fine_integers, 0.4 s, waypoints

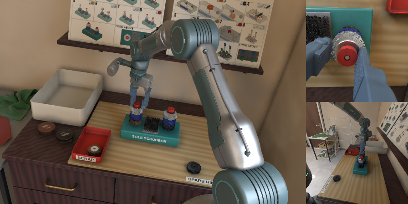R 645 291 170, 2 4 -100, 36 93 5, 38. Camera -409 270 855, 84 -5 -54, 1 -99 11
64467,29107,16973,5793,30716,753,3758

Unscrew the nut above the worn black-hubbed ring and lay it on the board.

64445,29086,17018,5789,30704,779,0
